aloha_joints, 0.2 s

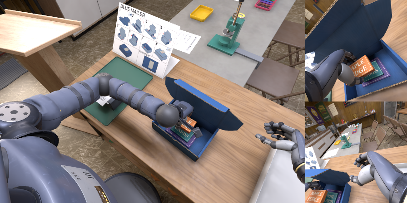R joints 43 55 -37 93 93 -45 36, 615 -221 245, 3 82 -57, 100 -4 0, 37, tips 15 21 125, 21 73 125, 4 73 125, -12 73 121, -27 75 110. L joints 58 20 -74 111 24 -102 83, 505 24 127, 1 1 -100, -99 -15 -1, 53, tips 15 -10 124, 21 -78 125, 4 -78 125, -12 -78 121, -28 -74 109. Torso joints 720. Base. Camera 213 -135 794, 34 41 -85, 73 -68 -4
[1.009, 0.350, -1.283, 1.930, 0.419, -1.779, 1.442, 0.55, 0.015, -0.010, 0.124, 0.021, -0.078, 0.125, 0.004, -0.078, 0.125, -0.012, -0.078, 0.121, -0.028, -0.074, 0.109, 0.754, 0.964, -0.644, 1.630, 1.629, -0.779, 0.633, 0.39, 0.015, 0.021, 0.125, 0.021, 0.073, 0.125, 0.004, 0.073, 0.125, -0.012, 0.073, 0.121, -0.027, 0.075, 0.110, 0.720, 0.000, 0.000, 0.000]

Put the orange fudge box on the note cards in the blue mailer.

[1.014, 0.330, -1.289, 1.911, 0.417, -1.741, 1.409, 0.40, 0.016, -0.028, 0.122, 0.021, -0.068, 0.124, 0.004, -0.072, 0.124, -0.012, -0.075, 0.121, -0.028, -0.074, 0.109, 0.754, 0.964, -0.645, 1.633, 1.627, -0.778, 0.636, 0.38, 0.015, 0.021, 0.125, 0.021, 0.072, 0.126, 0.005, 0.072, 0.125, -0.013, 0.074, 0.121, -0.027, 0.075, 0.110, 0.720, 0.000, 0.000, 0.000]
